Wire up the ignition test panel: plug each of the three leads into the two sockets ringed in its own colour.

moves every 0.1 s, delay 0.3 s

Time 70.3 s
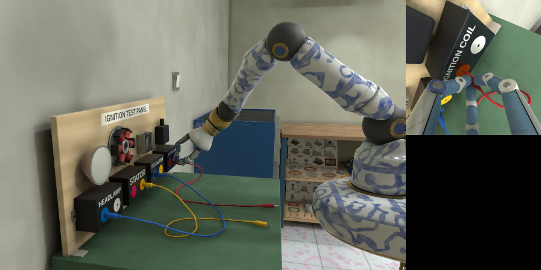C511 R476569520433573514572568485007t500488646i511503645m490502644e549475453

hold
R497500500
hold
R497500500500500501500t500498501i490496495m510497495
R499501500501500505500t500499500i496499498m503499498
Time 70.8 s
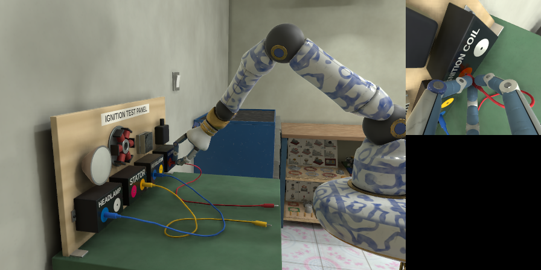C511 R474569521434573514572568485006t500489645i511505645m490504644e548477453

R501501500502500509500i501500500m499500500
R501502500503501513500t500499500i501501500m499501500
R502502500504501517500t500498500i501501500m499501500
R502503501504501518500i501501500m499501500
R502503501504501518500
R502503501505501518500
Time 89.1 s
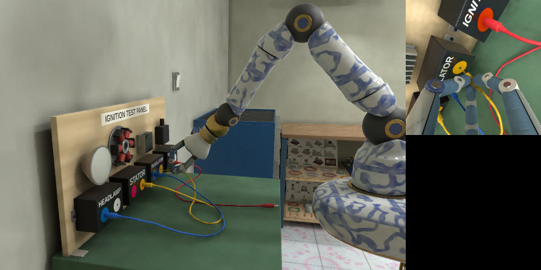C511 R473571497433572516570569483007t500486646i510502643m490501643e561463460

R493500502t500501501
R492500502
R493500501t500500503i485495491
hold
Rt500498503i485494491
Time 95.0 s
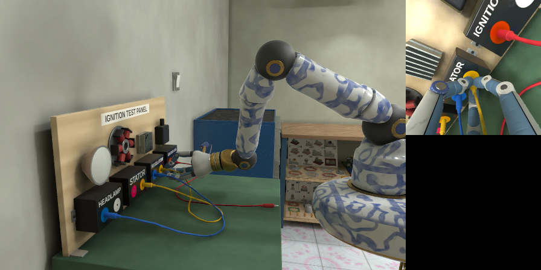C511 R468571498405521523521598495005t500492645i506504645m487509644e541487445

R501497498500504499500t500499499i501500499m498501500
R505494497500509498500t500498499i501501499m498501500
R510491495499515497500t500497500i501501499m498501500e512487469
R512490494499518496500t500498500e515490454
R514492493499519496500t500496500i504502500m499500500e517495447
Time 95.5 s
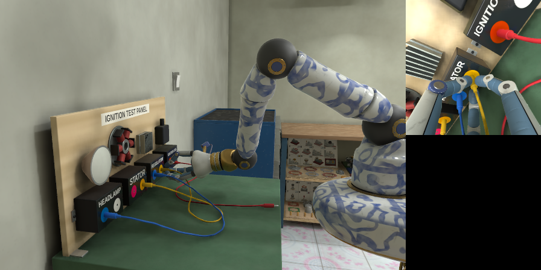C511 R469570497406522526521598494011t500489646i510507646m485510645e541486444

R515493493498520496500t500496501i505502501m499500502e519500445
R515494493498521496500m500499502e521506443
R516495493498521496500t500498501e522516440
R516496493498521497500m502498500e524528437
R515496493498521497500t500499500m502499500e526546433
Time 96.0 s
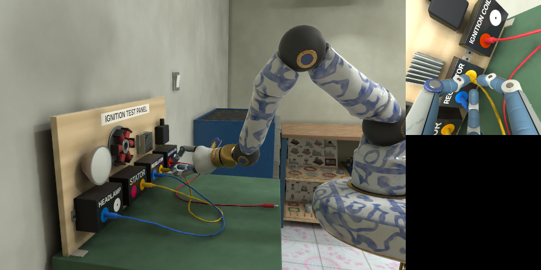C511 R476566494421529554524596483019t500484646i513508646m483511646e549482422

R515497493497521497500e529573431
R513497492496520498500e530596439
R511497490496519499500e526597458
R512497490497520499500e517580480
R514498491497520498500e508555495
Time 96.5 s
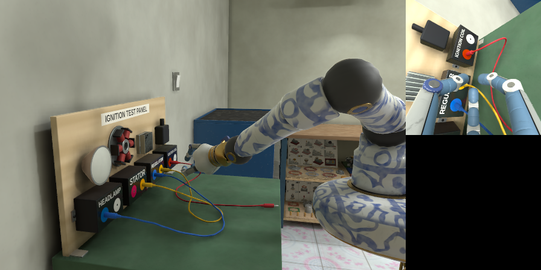C511 R485565491448538577522593469019t500482647i515509646m485509646e562501389

R514499492496520498500
R514500492496520499500
R514500493496520499500
R514500493496520499500
R513501493495520500500e486502510
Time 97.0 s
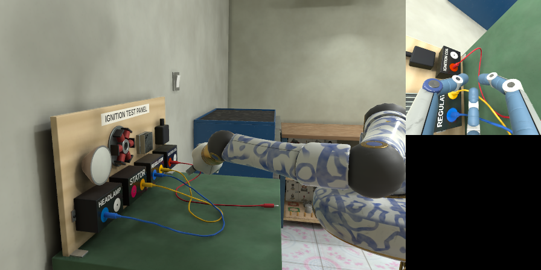C511 R494564485479545587510589456019t500482647i515509646m485509646e570536379

R513501493495519500500
R514501493495519500500
R514502493495520500500
R514502493496520501500
R514502493496519501500e486498512
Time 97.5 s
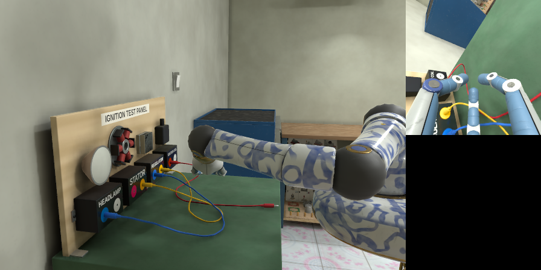C511 R502565481510552585493586449019t500482647i515509646m485509646e564538383

R514502493495519501500
R514503493495520502500
R514503493496520502500
R514503494496519502500
R514504494496519502500e490497511
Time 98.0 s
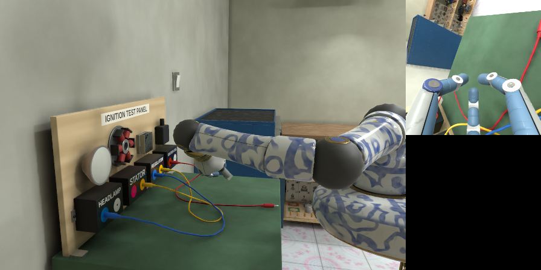C511 R511566476538559572472581448019t500482647i515509646m485509646e557536388

R514504493496519503500e490498511
R515504493497520503500e490496511
R515505494497520503500e491490510
R514506494497519503500e493483508
R514505493498519504500e494474508
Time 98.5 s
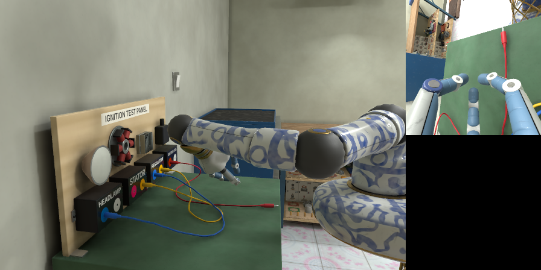C511 R519569472557565550451576457019t500482647i515509646m485509646e551533394

R514506493498519504500e495472508
R514507494498519504500e495477509
R513508494498519504500e496479509
R512509495499519504500e496481510
R510509497499518504500
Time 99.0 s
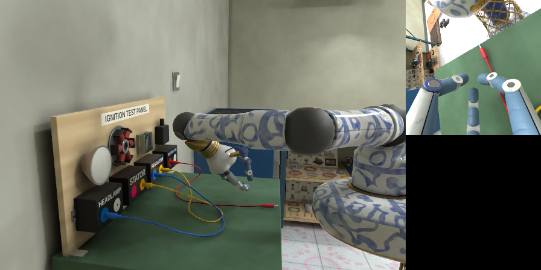C511 R528572467566571524433571476019t500482647i515509646m485509646e548523399

R507508498499516504500e495490510
R504506499500512503500e496487510
R502503500500506502500
R500501500500502501500
hold
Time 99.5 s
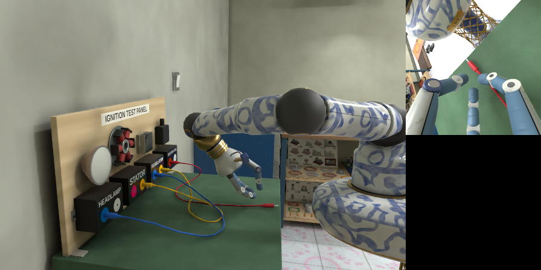C511 R533577465565576501424565498019t500482647i515509646m485509646e545514404

hold
R511506499
R521512498500501500500t500504498i496497498m504497498
R520514498t500501500i499499500m501499500
R515514499500501499500t500504498i495497497m505497497
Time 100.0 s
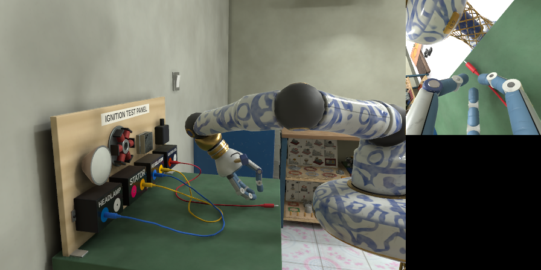C511 R533578465564577499423564501019t500482647i515509646m485509646e545512405

R508512499t500508497i490494495m510494495
R503509500t500499501i502501501m499501501e499508499
R500505500t500501500i499499500m502499500
R500502500t500495503i505505504m495505504
Rt500497501i505507504m495506504
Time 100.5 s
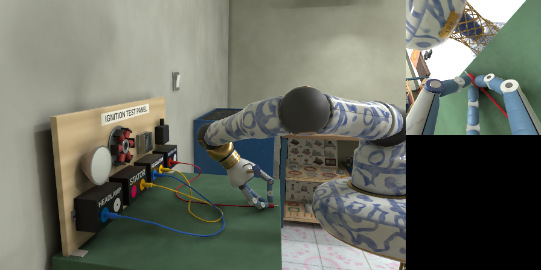C511 R541585464565576498424565502007t500488644i510504644m490505644e546514402

Ri506508504m494508504
Rt500501500i502505503m499504502
Rt500503500i484494491m515493491
hold
Ri486494491
